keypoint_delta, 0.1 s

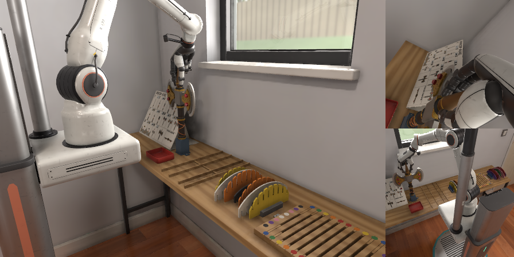R -74 180 1392, -1 100 -1, -36 1 93, 24, tips 21 44 176, 34 89 178, 9 89 178, -14 57 87, -30 57 78. Base. Camera 555, -1 29 96, 100 4 0

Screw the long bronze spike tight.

R498499499490501514517500489t504533488i497485495m499483493r500501496l500501497 B500500500
